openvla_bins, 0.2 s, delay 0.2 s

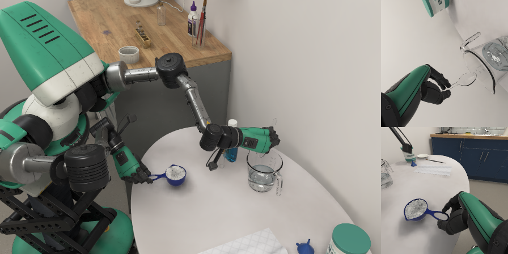R -139 166 1232, 54 55 64, 28 59 -75, 12, tips 15 28 124, 15 65 125, 7 44 67, -10 41 60, -21 40 54. L 243 27 1156, 53 -30 79, -82 -41 39, 4, tips 15 -36 125, 24 -53 126, 7 -56 125, -10 -42 59, -22 -40 54. Camera 1687, 1 -79 -61

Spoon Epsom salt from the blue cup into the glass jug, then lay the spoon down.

128 128 128 128 128 128 0 128 128 128 128 128 128 128 128 128 128 128 128 128 128 128 122 128 123 127 131 156 0 128 128 128 128 128 128 128 128 128 128 128 128 128 128 128
